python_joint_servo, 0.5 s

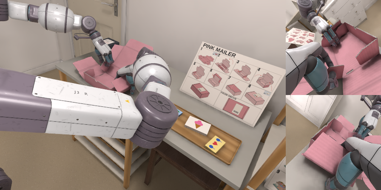R joints 93 37 -76 82 98 -60 -57, 773 -76 24, 6 0 -100, -2 100 0, 69, tips 21 13 153, 30 102 155, 6 102 154. L joints 104 41 -90 76 119 -52 -74, 827 144 55, 14 -8 -99, 1 100 -8, 0, tips 24 -44 133, 28 -66 136, 8 -54 93. Torso joints 418. Base. Camera 135 -665 641, 64 47 -60, 64 -76 9
right.servo_j([1.627, 0.640, -1.322, 1.434, 1.718, -1.051, -1.002])
right.gripper.move(0.069)
right.move_thumb(0.021, 0.013, 0.153)
right.move_index(0.030, 0.102, 0.155)
right.move_middle(0.006, 0.102, 0.154)
left.servo_j([1.817, 0.720, -1.564, 1.324, 2.075, -0.910, -1.296])
left.gripper.move(0.000)
left.move_thumb(0.024, -0.044, 0.133)
left.move_index(0.028, -0.066, 0.136)
left.move_middle(0.008, -0.054, 0.093)
torso.move(0.418)
base.move(0.000, 0.000, 0.000)

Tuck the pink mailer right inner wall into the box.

right.servo_j([1.628, 0.628, -1.343, 1.426, 1.687, -1.050, -0.988])
right.gripper.move(0.072)
right.move_index(0.031, 0.111, 0.155)
right.move_middle(0.006, 0.103, 0.154)
left.servo_j([1.781, 0.867, -1.615, 1.612, 1.838, -0.529, -1.296])
left.move_thumb(0.026, -0.060, 0.125)
left.move_index(0.031, -0.051, 0.127)
left.move_middle(0.008, -0.054, 0.089)
